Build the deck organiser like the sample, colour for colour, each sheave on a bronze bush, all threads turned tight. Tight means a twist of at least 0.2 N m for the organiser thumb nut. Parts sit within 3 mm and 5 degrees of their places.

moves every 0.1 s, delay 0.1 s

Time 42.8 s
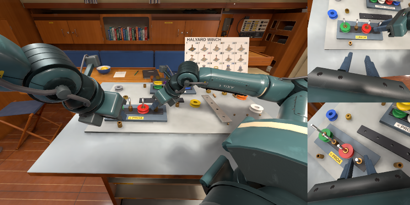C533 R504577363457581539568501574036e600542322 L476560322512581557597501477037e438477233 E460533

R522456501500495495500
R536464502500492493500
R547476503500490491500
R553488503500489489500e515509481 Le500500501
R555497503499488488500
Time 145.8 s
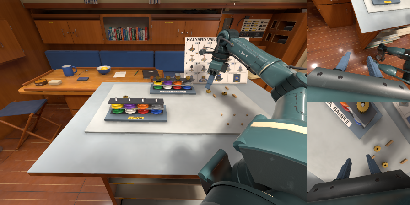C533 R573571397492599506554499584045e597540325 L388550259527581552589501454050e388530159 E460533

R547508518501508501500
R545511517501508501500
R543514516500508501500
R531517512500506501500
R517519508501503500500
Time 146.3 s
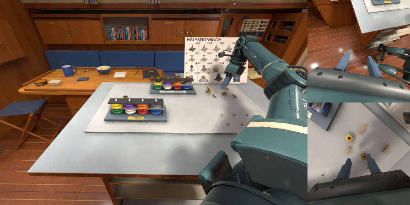C533 R598578406490599508567501574045e593539329 L388550259527581552589501454050e388530159 E460533

R507513504
hold
R500500501
R500500500
R500501500
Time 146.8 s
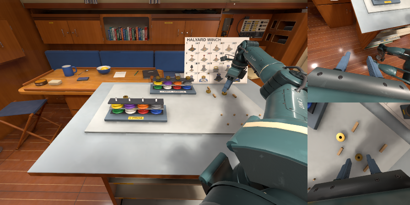C533 R600582407490599509568500574045e592539329 L388550259527581552589501454050e388530159 E460533

R499505500
R499511500
R500513500
R500513500
R499509500
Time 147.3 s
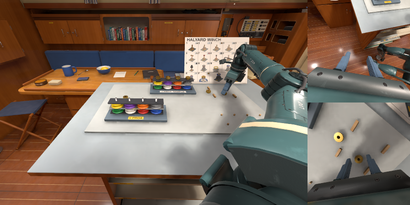C533 R600587407490599509568500574045e593541329 L388550259527581552589501454050e388530159 E460533

R500504500
R500501500
hold
R500500500500500500460
R500500500500500500460
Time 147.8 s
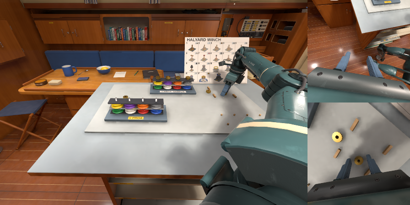C533 R600588407490599509568500574041e594541328 L388550259527581552589501454050e388530159 E460533

R500500500500500500460
hold
hold
hold
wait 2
R490489496500497500500
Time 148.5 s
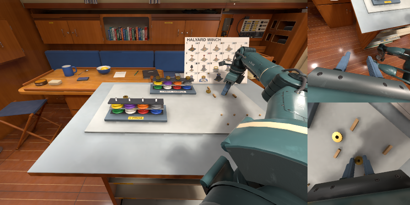C533 R600588407490599509568500574025e594541328 L388550259527581552589501454050e388530159 E460533

R479478490500494500500
R466478484499490500500
R456484480499486500500
R451488477499484499500
R451489476499484499500
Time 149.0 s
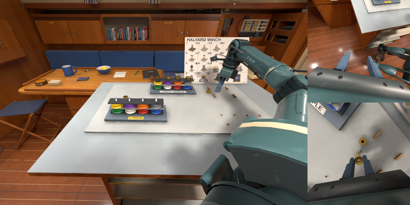C533 R581579398490599507551499586025e600541323 L388550259527581552589501454050e388530159 E460533

R450490477499485500500
R449490477499485501500
R449490477499484501500
R449490477499484500500
R450490478499484500500
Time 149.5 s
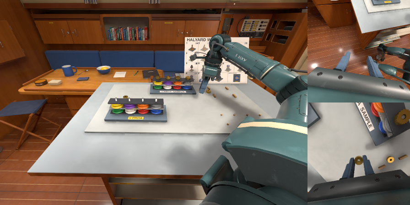C533 R557574387489599503527500596025e600541323 L388550259527581552589501454050e388530159 E460533

R449489477500484501500
R450490477500484501500
R450490477499484501500
R450490477499485501500e479493516
R450489478500485501500e478492516
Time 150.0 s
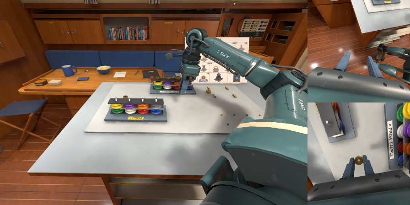C533 R530568374488599499498501600025e592540329 L388550259527581552589501454050e388530159 E460533

R451489478500485501500e475493517
R453491478499485501500e474493516
R462496482500488501500
R473501487500491501500
R486502494
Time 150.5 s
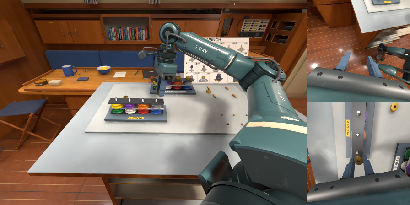C533 R507564363488599496473501596025e580536338 L388550259527581552589501454050e388530159 E460533

R495501499
hold
hold
R500503500
R499506500
R500509500
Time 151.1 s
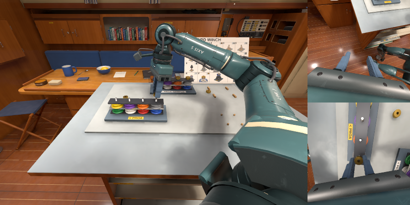C533 R504565362487599495471501596025e577536339 L388550259527581552589501454050e388530159 E460533

R500509500
R500506500
R500503500
R500503500
R500503500
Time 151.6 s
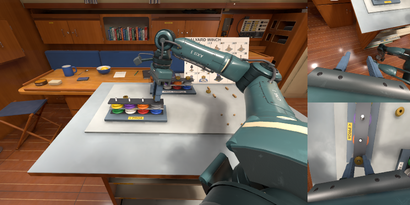C533 R504569362487599495471501596025e578537338 L388550259527581552589501454050e388530159 E460533

hold
hold
R500502500500500500512
hold
hold
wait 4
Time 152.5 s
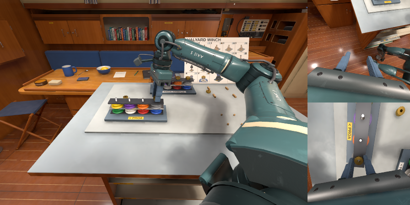C533 R504570362487599495471501596033e578537338 L388550259527581552589501454050e388530159 E460533

hold
R500500500501498498500
R501500500502495495500
R501500501502492492500
R501500501503492491500
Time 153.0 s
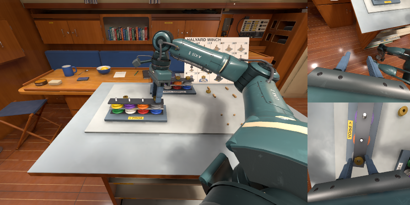C533 R504570362494600497464501593037e575537340 L388550259527581552589501454050e388530159 E460533

R500500500503486493500
R500499500502477497500
R500500500500489499463
R500500500500521500500
R500500500500545500500
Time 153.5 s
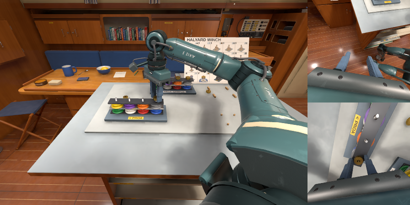C533 R504570362501600499457501590026e573536341 L388550259527581552589501454050e388530159 E460533

R500500500500554500500
R500500500500555500500e501495499
R500500500500554500500
R500500500500554500500
R500500500500554500500
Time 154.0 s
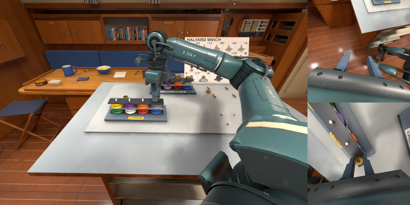C533 R504570362500600499553501585025e573535340 L388550259527581552589501454050e388530159 E460533

R500500500500554500500
R500500501500555499500
R500500501500555499500
R500500501500554500500
R500500501500554500500e501495499
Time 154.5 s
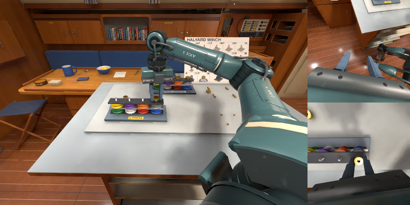C533 R504570362500600499599500511025e573535341 L388550259527581552589501454050e388530159 E460533

R500500501500555499500
R500500501500554499500
R500500500500554499500
R500500500500554499500
R500500500500555500500
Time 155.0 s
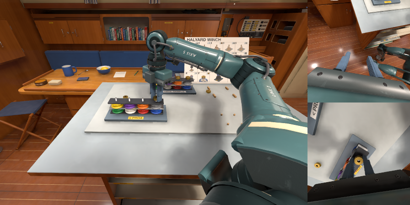C533 R504570362500600499562499421025e574534340 L388550259527581552589501454050e388530159 E460533

R500500500500542500500
R500500500500521500500
hold
hold
R500500500500500500513
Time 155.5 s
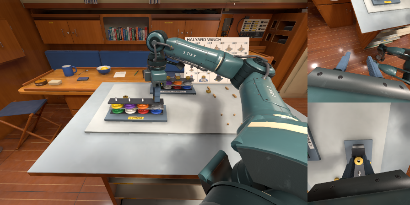C533 R504570362500600500518500402025e574534340 L388550259527581552589501454050e388530159 E460533

hold
hold
hold
hold
R502501497500500499500
R504501494
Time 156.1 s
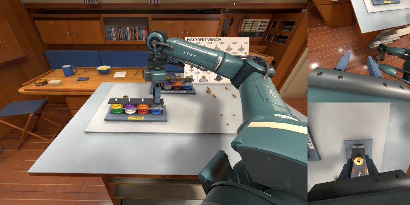C533 R504570362500600500518500402038e574534340 L388550259527581552589501454050e388530159 E460533

R510501496
R515500498
R515500493
R511500486
R504500482
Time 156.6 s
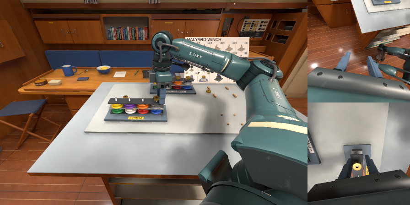C533 R510570360501600500517500401039e578535338 L388550259527581552589501454050e388530159 E460533

R498499482500500500500
R491499487
R483499492
R479499496e485493507
R480499501
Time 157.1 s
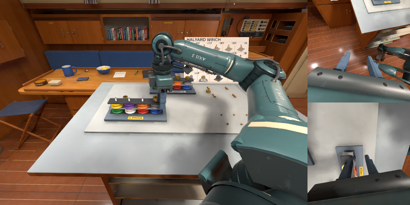C533 R507570352502600500517499401037e577535339 L388550259527581552589501454050e388530160 E460533

R484499508
R488499515
R495499521
R504499522
R513499517
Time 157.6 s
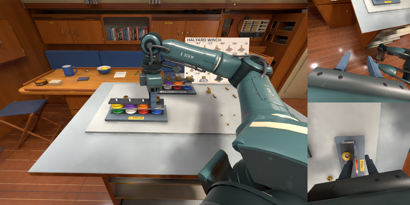C533 R500571356500600499518499402037e572534341 L388550259527581552589500454050e389530159 E460533

R521499511
R523498504
R519499500
R515499493
R512500486
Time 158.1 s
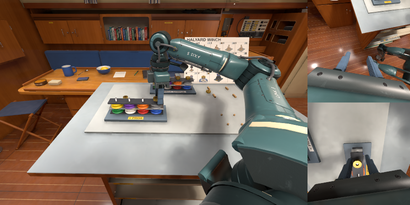C533 R508571361500600500517500401039e577535338 L388550259527581552589501454050e388530159 E460533

R505499482
R498499483
R491500488
R484500492
R479500496
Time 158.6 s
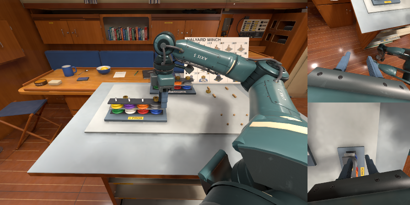C533 R509570353501600500517500401037e578535338 L388550259527581552589501454050e388530159 E460533

R479500501
R484500508
R489500515
R495500521
R504500522
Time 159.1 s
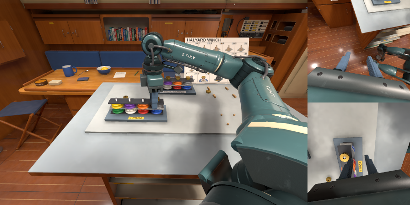C533 R501570355501600499518499402037e572534341 L388550259527581552589501454050e389530160 E460533

R513500517
R519500511
R515500507
R505500507
R500500506
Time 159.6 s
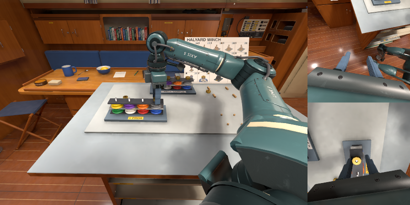C533 R505570361500600500517500402038e574535340 L388550259527581552589501454050e388530159 E460533

hold
hold
hold
R499500500500477500500e499497500
R499500500499454500500
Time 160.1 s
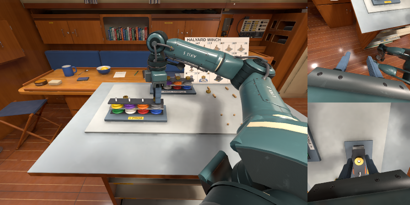C533 R505570362501600500521500402038e574535340 L388550259527581552589501454050e388530159 E460533

R500500500499446500500
R500501500500446500500
R500501500500445501500
R499500500500445501500
R499500500500445500500e500499500
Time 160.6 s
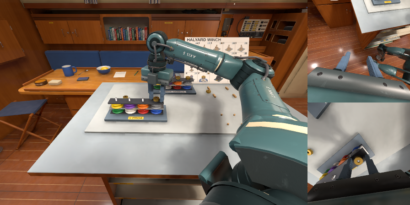C533 R505571362500600499597500475038e574536340 L388550259527581552589501454050e388530159 E460533

R500501500500444500500
R500500500500445500500
R500501500500445500500
R499500500500445500500
R499500500500444500500e500500500
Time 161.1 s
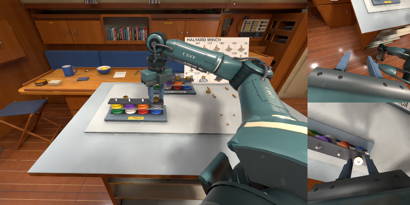C533 R504571362501600499572500570038e573536341 L388550259527581552589501454050e388530159 E460533

R500500500500444500500
R500500500500445500500
R500500500500445500500
R500500500500446500500e502498499
R500500500500445501500
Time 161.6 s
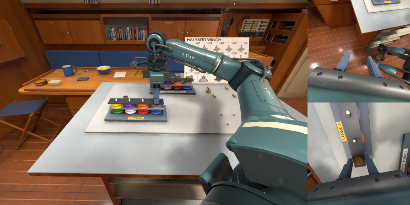C533 R504571362501600500477501597038e573536341 L388550259527581552589501454050e388530159 E460533

R500500500500445500500
R500500500500445500500
R500500500500445500500
R501500500500445500500
R500500500500445500500
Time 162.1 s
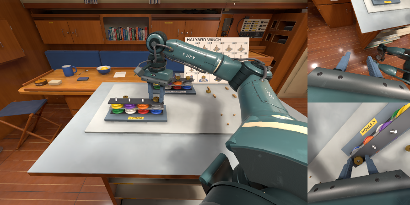C533 R504571362500600500405500531038e573537341 L388550259527581552589501454050e388530159 E460533

R500500500500445500500
R500500500500445500500e499497500
R500500500500445500500
R500500501500452500462
R500501500500491500500
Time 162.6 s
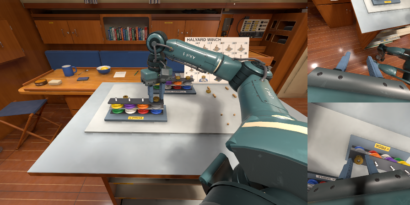C533 R504571362500600499422500438034e573537341 L388550259527581552589501454050e388530159 E460533

R500500500500531500500
R500500500500552500500
R500500500500555500500
R500500500500555500500e499496500
R500500500500555500500
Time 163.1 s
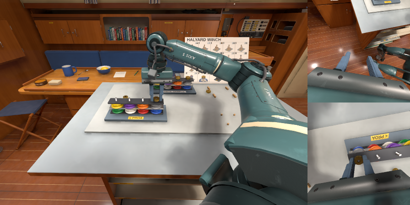C533 R504571362500600500401500515025e573537341 L388550259527581552589501454050e388530159 E460533

R500500500500555500500
R500500500500555500500
R500500500500556500500
R500500500500556500500
R500500500500555500500e499496500
